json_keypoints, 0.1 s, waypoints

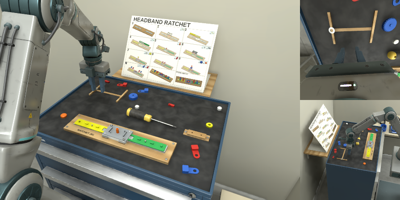R 572 165 57, 0 -1 -100, 10 -100 1, 33. Base. Camera -39 -368 538, 74 35 -57, 43 -90 0
{"arm": {"points": [572.0, 165.3, 176.9, 569.2, 191.2, 56.7, 574.4, 138.1, 57.0]}, "base": [0.0, 0.0, 0.000]}

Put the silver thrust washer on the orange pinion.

{"arm": {"points": [613.9, 209.5, 167.7, 613.4, 235.2, 47.5, 616.3, 182.0, 47.9]}}
